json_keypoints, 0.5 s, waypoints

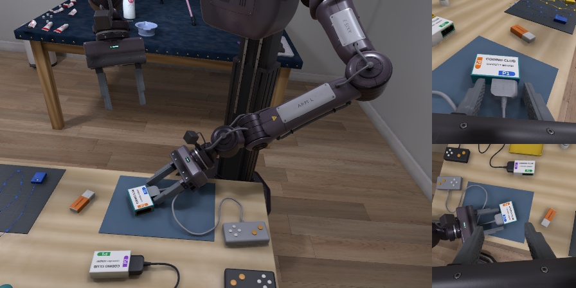R 614 88 243, 21 44 -88, 80 -59 -11, 56. L 598 155 20, 78 -38 -50, -45 -90 0, 53. Camera 963 543 570, -67 -43 -60, -60 79 11
{"right": {"points": [589.4, 35.7, 347.9, 583.6, 110.7, 247.0, 644.7, 65.4, 238.8]}, "left": {"points": [504.8, 201.3, 79.8, 581.7, 122.7, 19.7, 614.1, 187.7, 20.0]}}

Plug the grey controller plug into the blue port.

{"right": {"points": [588.7, 35.3, 347.9, 582.9, 110.4, 247.0, 644.0, 65.2, 238.8]}, "left": {"points": [495.3, 204.7, 96.7, 572.6, 126.5, 36.6, 604.9, 191.7, 37.3]}}
